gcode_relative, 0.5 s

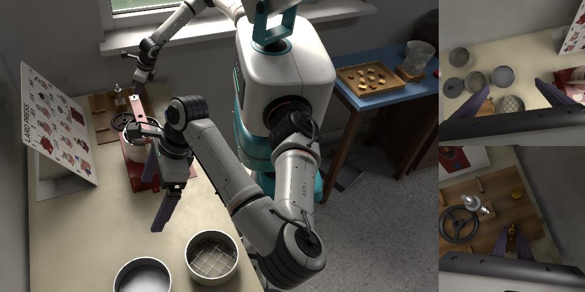R 490 -436 17, 30 -8 -95, -24 -97 0, 22. L 369 309 312, 34 7 -94, 21 -98 0, 128. Base. Camera 284 798 997, -8 -69 -72, -100 8 4

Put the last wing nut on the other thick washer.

T1 G91 G1 X-4.9 Y1.7 Z13.8 A0.0 B0.0 C0.0 S0.2
